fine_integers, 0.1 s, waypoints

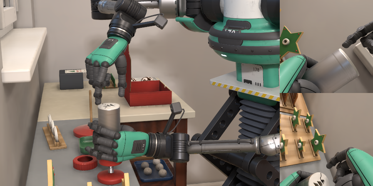R 484 -33 213, 1 0 -100, 93 36 1, 48, tips 15 4 124, 15 90 126, 6 43 74, -10 40 66, -22 39 60. L 513 -70 127, 54 -82 19, -82 -56 -10, 5, tips 22 -26 126, 25 -56 122, 6 -37 103, -10 -35 100, -28 -75 110. Camera 967 813 453, -54 -81 -24, -83 56 -1
48381,-3340,21316,17734,25840,107,4808,1467,359,12423,1481,9009,12557,638,4325,7421,-992,4012,6599,-2150,3931,5972,51301,-6960,12747,14223,-8661,18150,535,2195,-2619,12565,2456,-5611,12192,588,-3698,10290,-965,-3519,10007,-2788,-7520,10962

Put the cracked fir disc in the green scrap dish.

48346,-3260,21265,17725,25833,114,4845,1461,357,12419,1444,9168,12477,640,4326,7431,-997,4032,6658,-2117,3907,6007,51321,-6931,12815,14253,-8679,18122,0,2155,-4223,12302,2195,-4675,11859,686,-3148,9430,-866,-2884,9200,-2776,-7505,10961
